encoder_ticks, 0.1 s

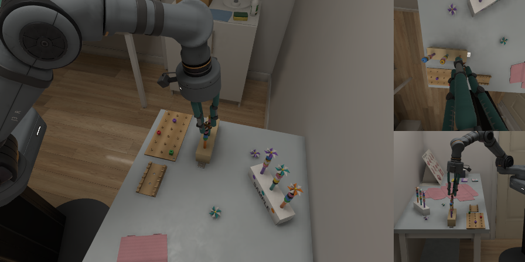R joints 38 -55 37 71 -21 75 -27, 641 40 164, 14 4 -99, 39 -92 2, 29. Torso joints 692. Base. Camera 536 -385 647, 12 63 -77, 99 -17 1
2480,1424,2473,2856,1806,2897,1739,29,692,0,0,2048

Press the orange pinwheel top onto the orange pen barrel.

2476,1430,2474,2852,1803,2908,1734,0,692,0,0,2048
